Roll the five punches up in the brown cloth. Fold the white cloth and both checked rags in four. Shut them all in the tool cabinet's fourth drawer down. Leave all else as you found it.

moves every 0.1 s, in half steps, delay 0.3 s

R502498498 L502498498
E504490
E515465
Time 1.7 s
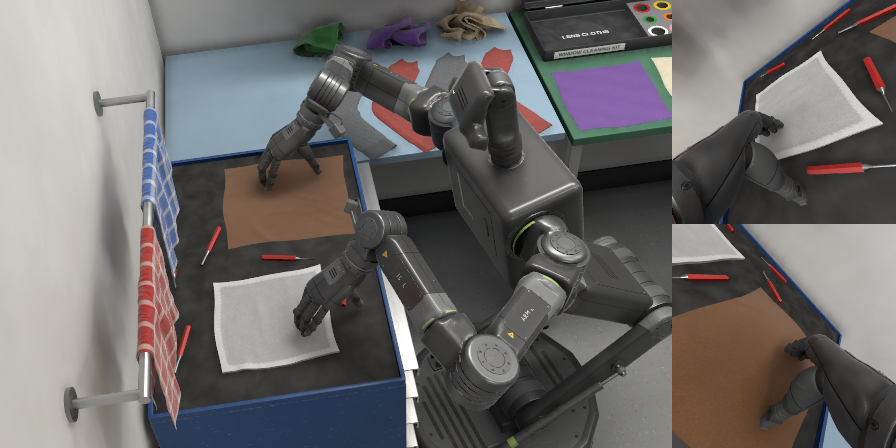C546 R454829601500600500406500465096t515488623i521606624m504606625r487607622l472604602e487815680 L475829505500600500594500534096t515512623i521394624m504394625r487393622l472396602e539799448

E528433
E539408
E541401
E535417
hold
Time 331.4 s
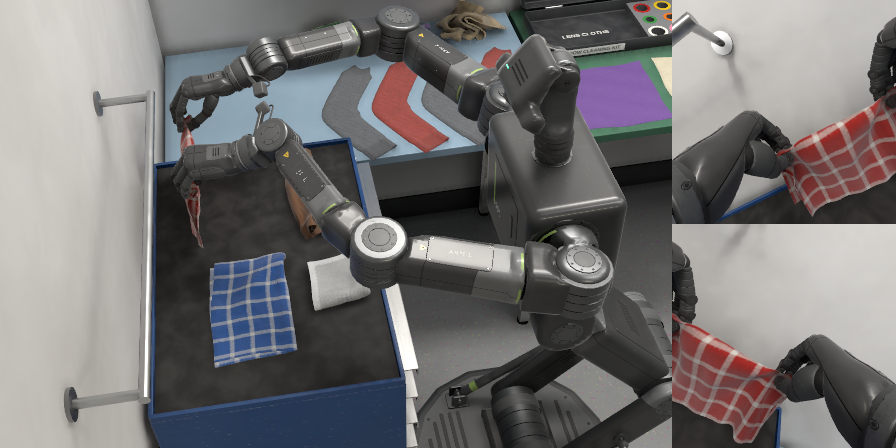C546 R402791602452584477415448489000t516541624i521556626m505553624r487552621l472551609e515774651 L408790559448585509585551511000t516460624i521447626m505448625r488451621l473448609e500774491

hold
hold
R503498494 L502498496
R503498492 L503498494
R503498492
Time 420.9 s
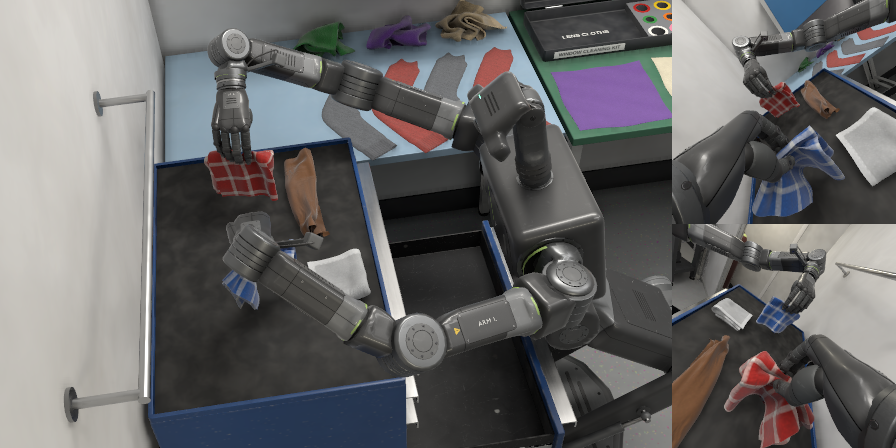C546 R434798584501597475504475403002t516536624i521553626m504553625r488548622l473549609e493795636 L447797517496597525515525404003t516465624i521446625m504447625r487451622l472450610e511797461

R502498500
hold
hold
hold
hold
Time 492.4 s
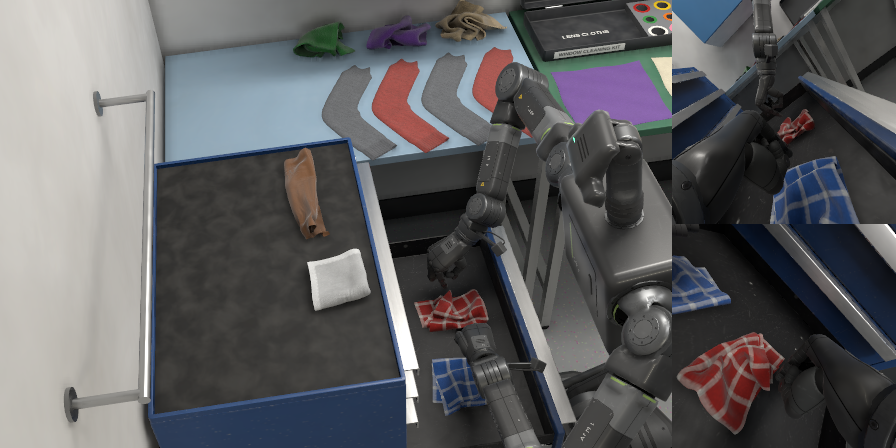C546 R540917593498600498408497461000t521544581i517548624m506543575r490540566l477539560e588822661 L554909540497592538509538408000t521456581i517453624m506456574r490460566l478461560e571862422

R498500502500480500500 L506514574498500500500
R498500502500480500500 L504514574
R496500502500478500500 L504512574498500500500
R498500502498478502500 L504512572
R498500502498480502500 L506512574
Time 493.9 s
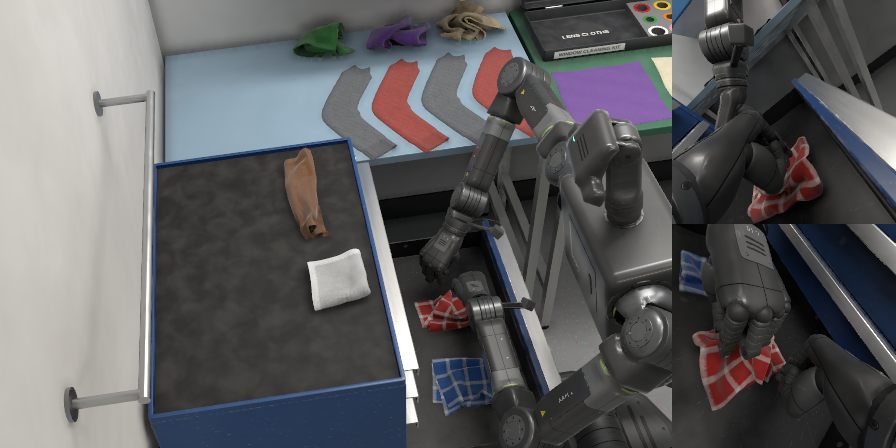C546 R538918596496600496430495429000t521544581i517548624m506543575r490540566l477539560e589819662 L556917581497594534509534406000t521456581i517453624m506456574r490460566l478461560e568879465

L500500500
L498502502
L498506504
L498508504
L500508504
L498508504
L498508506
L498508506
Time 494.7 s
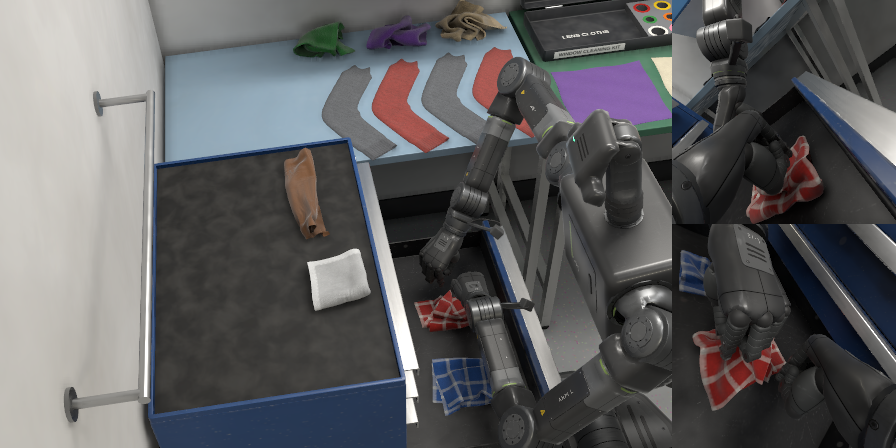C546 R538918596496600496430495429000t521544581i517548624m506543575r490540566l477539560e589819662 L555918582497594534509534406000t521456581i517453624m506456574r490460566l478461560e568879466

L500510506
L498510504
L498510502
L498510500
L500510500
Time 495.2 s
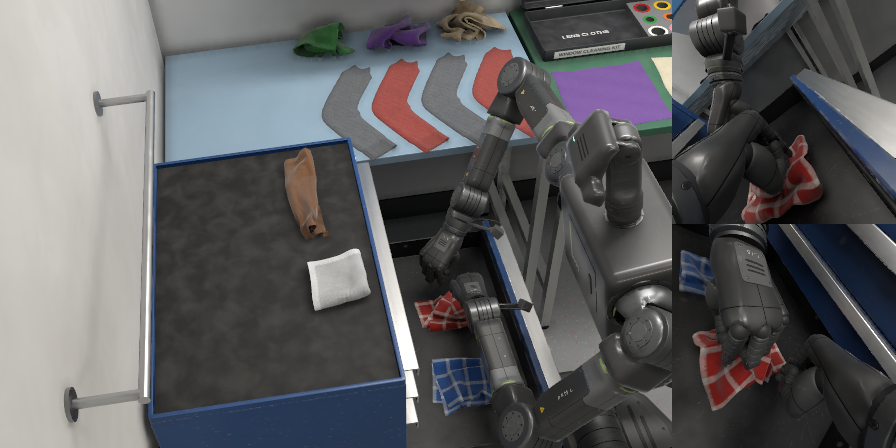C546 R538918596496600496430495429000t521544581i517548624m506543575r490540566l477539560e589819662 L555921584497594534509534406000t521456581i517453624m506456574r490460566l478461560e569880468

L502510500
L502510500
L500510498
L500510500
L500508498
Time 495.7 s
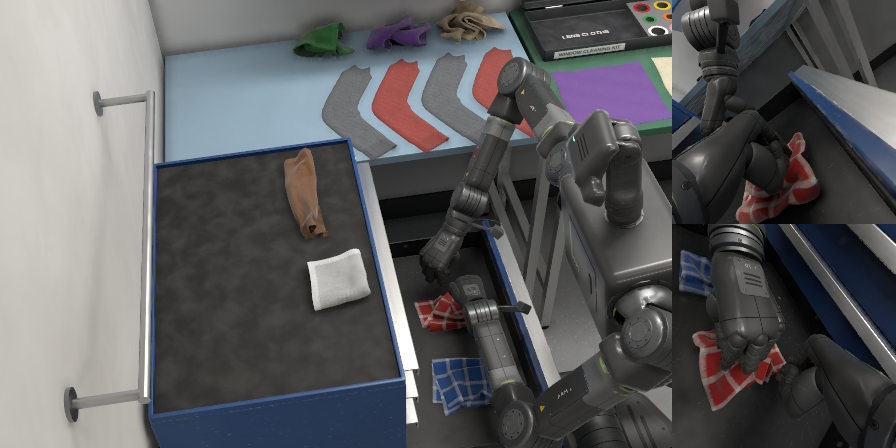C546 R538918596496600496430495429000t521544581i517548624m506543575r490540566l477539560e589819662 L555924584497594534509534406000t521456581i517453624m506456574r490460566l478461560e569880468

L502504500
L500502498
hold
hold
hold
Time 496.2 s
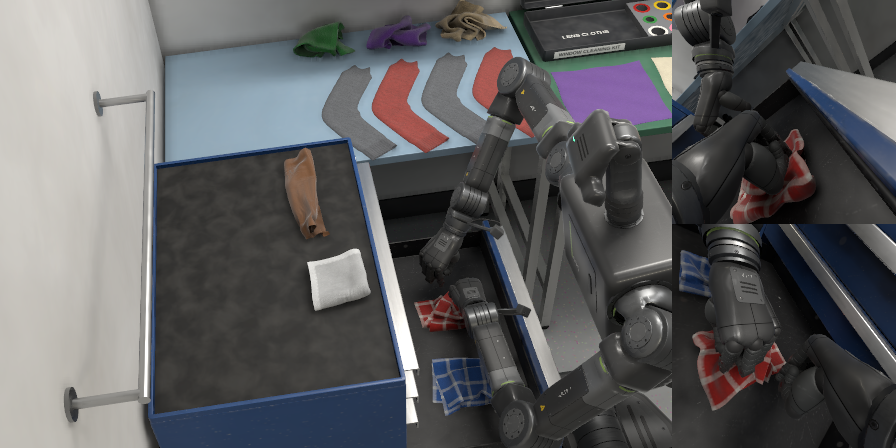C546 R538918596496600496430495429000t521544581i517548624m506543575r490540566l477539560e589819662 L555926584497594534509534406000t521456581i517453624m506456574r490460566l478461560e569880469

hold
R502500498
R502504498
R504508498
R502510496502502500500
R502510496
R502510496
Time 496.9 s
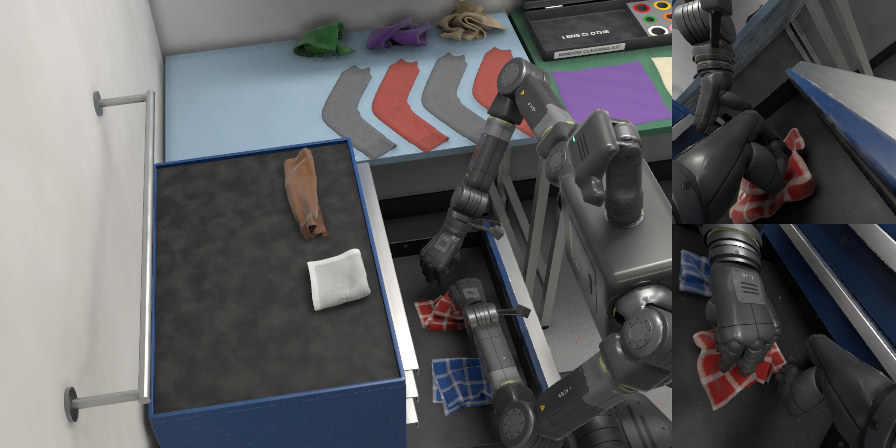C546 R538919596496600496430495429000t521544581i517548624m506543575r490540566l477539560e589819662 L554927584497594534509534406000t521456581i517453624m506456574r490460566l478461560e569880469

R504510498500502498500
R504510496
R502510496
R502510498502502500500
R502510498
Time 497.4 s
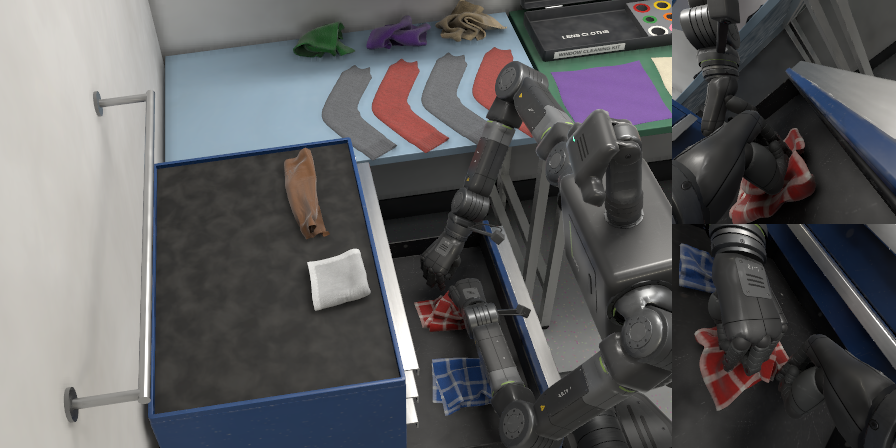C546 R538922595497600497429496430000t521544581i517548624m506543575r490540566l477539560e588821661 L554927584497594534509534406000t521456581i517453624m506456574r490460566l478461560e569880469

R502510498
R500510498
R500510500
R500508498
R502506498
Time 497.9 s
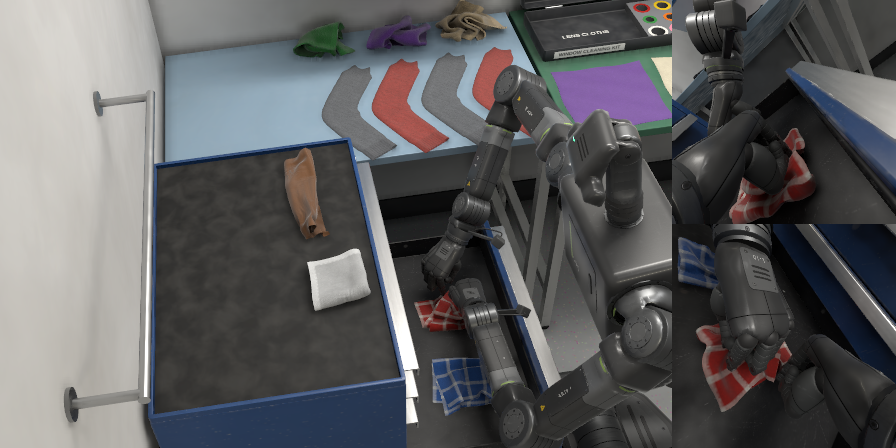C546 R539925595497600498428496431000t521544581i517548624m506543575r490540566l477539560e587823661 L554927584497594534509534406000t521456581i517453624m506456574r490460566l478461560e569880469

R502504498
R502504500
hold
hold
hold
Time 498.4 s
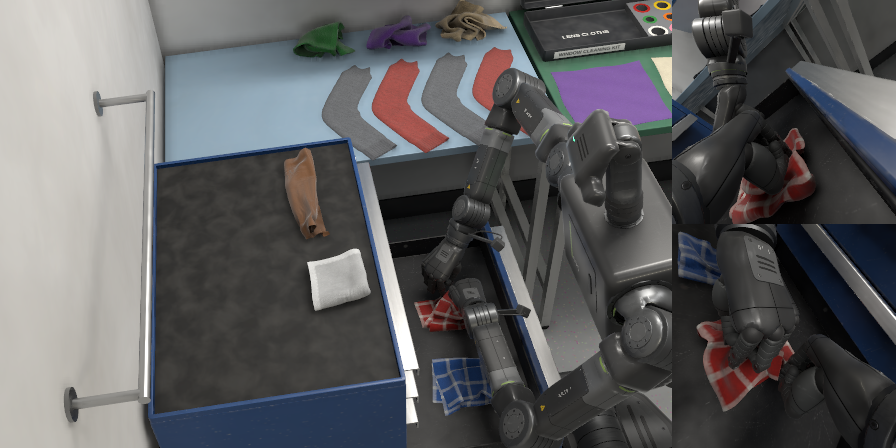C546 R539927595497600498428496431000t521544581i517548624m506543575r490540566l477539560e587825660 L554927584497594534509534406000t521456581i517453624m506456574r490460566l478461560e569880469

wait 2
L502500500
L502502500
L502504498
L500504498
L500504498
L500504498
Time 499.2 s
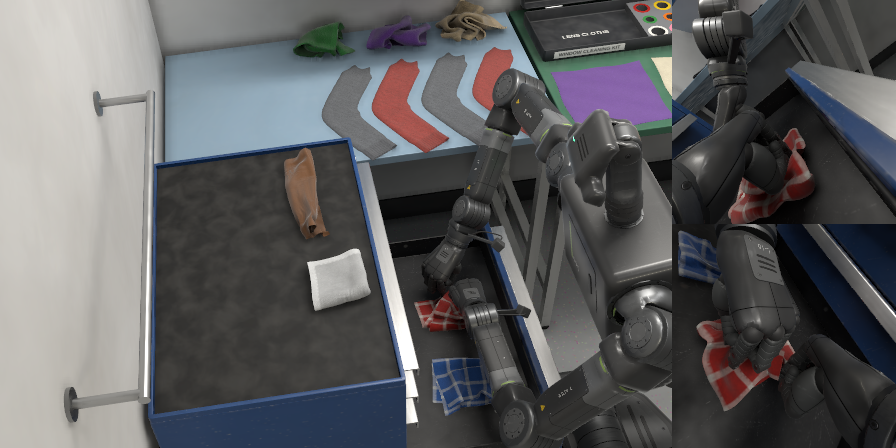C546 R539927595497600498428496431000t521544581i517548624m506543575r490540566l477539560e587825660 L555927584497594534509534406000t521456581i517453624m506456574r490460566l478461560e569880469

L500498498i500498501
hold
Li500498501
hold
Li499499500
hold
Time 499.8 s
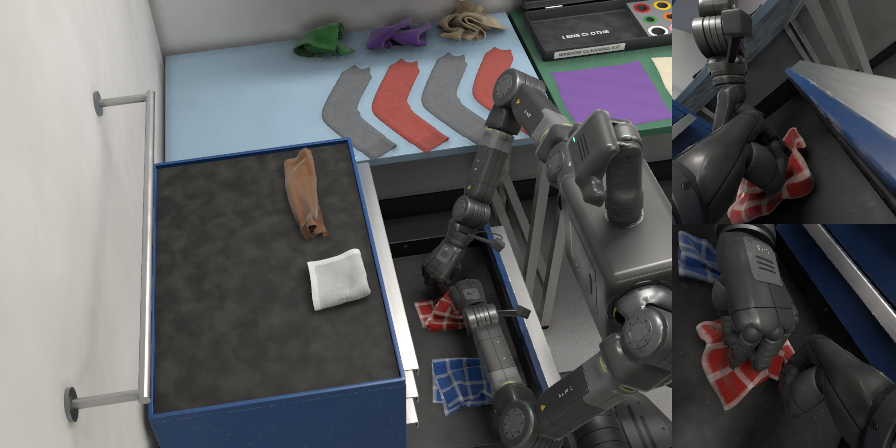C546 R539927595497600498428496431000t521544581i517548624m506543575r490540566l477539560e587825660 L555927584497594534509534406000t521456581i517453624m506456574r490460566l478461560e569880469

hold
R500500498 Li499497501
hold
R500502498
R500504500
R500504500
R498504500i500499500
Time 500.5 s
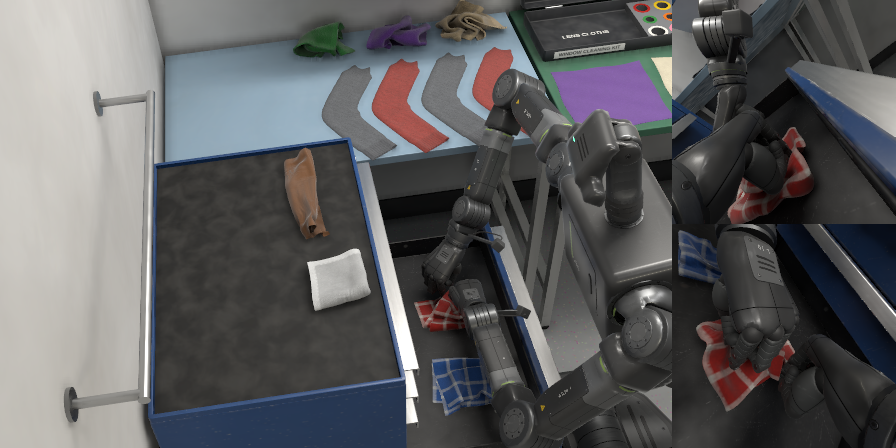C546 R539928595497600498428496431000t521544581i517548624m506543575r490540566l477539560e587826660 L555927584497594534509534406000t521456581i517452625m506456574r490460566l478461560e569880469

R500498500
Ri500501500 Li499500500
Li500501500
hold
Ri500502501
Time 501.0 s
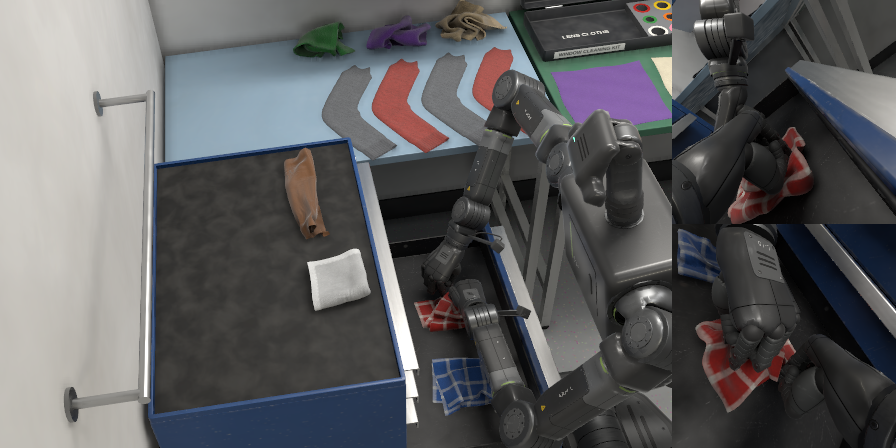C546 R539928595497600497428496431000t521544581i517547624m506543575r490540566l477539560e586826660 L555927584497594534509534406000t521456581i517451625m506456574r490460566l478461560e569880469

Ri500502501
hold
R496498498 Li500501500
R494500500i499501500 L500500498
R490500500
R490502500 L500502498
R488502498
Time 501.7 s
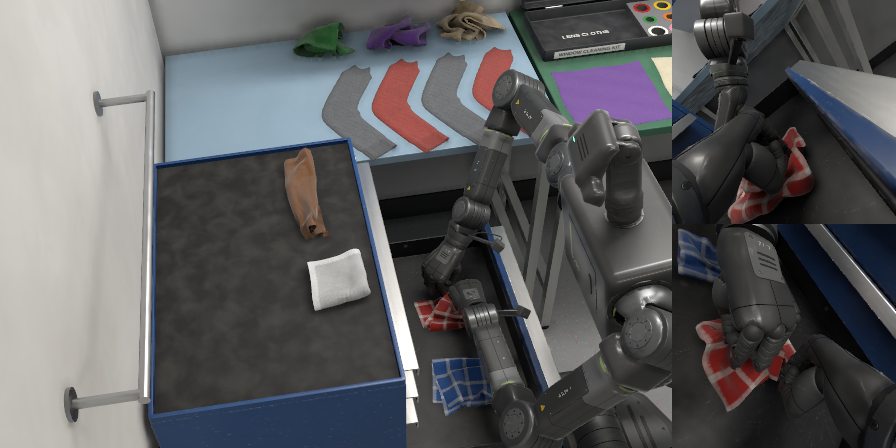C546 R539928595497600498428496431000t521544581i518547624m506543575r490540566l477539560e586826660 L555927584497594534509534406000t521456581i517451625m506456574r490460566l478461560e569880469

R488502500
R486500500
R486500500i499506502
R486502498i498507502
R488502500i499505501 L500502498
